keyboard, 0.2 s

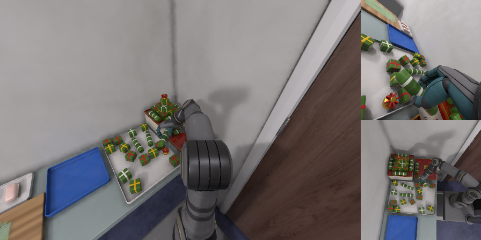R -82 440 454, -12 99 2, -98 -12 18, 24, tips 12 21 104, 17 57 105, 4 58 106. Base. Camera 560, 0 59 80, 100 0 0

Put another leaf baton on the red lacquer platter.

> d42 f9 w5 e8 l2 x15
